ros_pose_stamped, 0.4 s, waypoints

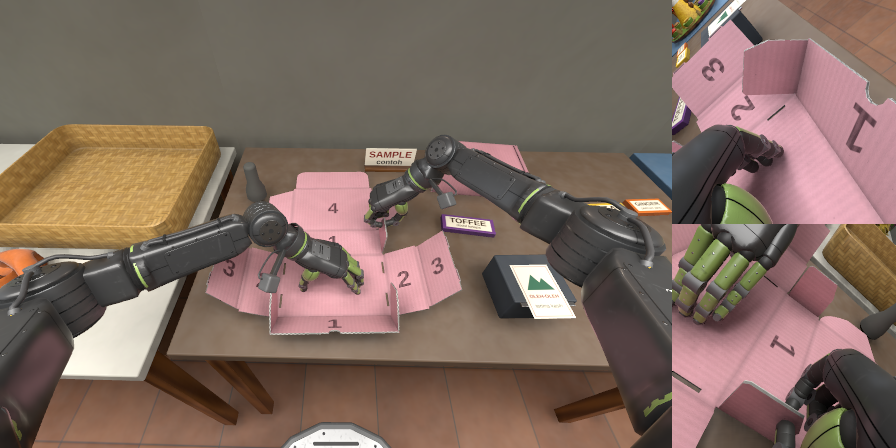R 573 -113 44, 0 0 -100, -2 100 0, 0, tips 17 42 105, 19 56 108, 6 45 63, -10 43 55, -22 42 51. L 424 13 15, 1 -3 -100, 2 100 -3, 96, tips 15 10 122, 21 -106 124, 4 -106 125, -13 -107 121, -28 -105 102. Base. Head 0 49. Camera 101 1 593, 66 0 -75, 0 -100 0
right_pose: {position: {x: 0.5730, y: -0.1130, z: 0.0439}, orientation: {x: 0.011, y: -1.000, z: 0.002, w: 0.001}}
right_gripper: {position: 0.0000}
right_thumb: {thumb_x: 0.0173, thumb_y: 0.0418, thumb_z: 0.1055}
right_index: {index_x: 0.0186, index_y: 0.0561, index_z: 0.1077}
right_middle: {middle_x: 0.0064, middle_y: 0.0450, middle_z: 0.0625}
right_ring: {ring_x: -0.0103, ring_y: 0.0430, ring_z: 0.0554}
right_little: {little_x: -0.0219, little_y: 0.0421, little_z: 0.0507}
left_pose: {position: {x: 0.4237, y: 0.0134, z: 0.0153}, orientation: {x: 0.011, y: 1.000, z: -0.013, w: 0.005}}
left_gripper: {position: 0.0960}
left_thumb: {thumb_x: 0.0154, thumb_y: 0.0100, thumb_z: 0.1224}
left_index: {index_x: 0.0212, index_y: -0.1058, index_z: 0.1242}
left_middle: {middle_x: 0.0043, middle_y: -0.1063, middle_z: 0.1253}
left_ring: {ring_x: -0.0127, ring_y: -0.1068, ring_z: 0.1214}
left_little: {little_x: -0.0280, little_y: -0.1048, little_z: 0.1020}
base: {forward: 0.0000, left: 0.0000, turn_left: 0.000}
head: {pan: 0.002, tilt: 0.850}

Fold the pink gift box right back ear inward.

right_pose: {position: {x: 0.5522, y: -0.1133, z: 0.0581}, orientation: {x: 0.010, y: -1.000, z: 0.003, w: -0.016}}
right_thumb: {thumb_x: 0.0195, thumb_y: 0.0528, thumb_z: 0.0985}
right_index: {index_x: 0.0208, index_y: 0.0451, index_z: 0.1008}
right_middle: {middle_x: 0.0065, middle_y: 0.0442, middle_z: 0.0632}
right_ring: {ring_x: -0.0105, ring_y: 0.0433, ring_z: 0.0551}
right_little: {little_x: -0.0212, little_y: 0.0414, little_z: 0.0509}
left_pose: {position: {x: 0.4215, y: 0.0161, z: 0.0054}, orientation: {x: 0.010, y: 1.000, z: -0.002, w: 0.001}}
left_thumb: {thumb_x: 0.0163, thumb_y: 0.0083, thumb_z: 0.1234}
left_index: {index_x: 0.0212, index_y: -0.1057, index_z: 0.1243}
left_middle: {middle_x: 0.0035, middle_y: -0.1032, middle_z: 0.1273}
left_ring: {ring_x: -0.0128, ring_y: -0.1069, ring_z: 0.1213}
left_little: {little_x: -0.0279, little_y: -0.1049, little_z: 0.1020}
base: {forward: 0.0001, left: 0.0000, turn_left: 0.000}
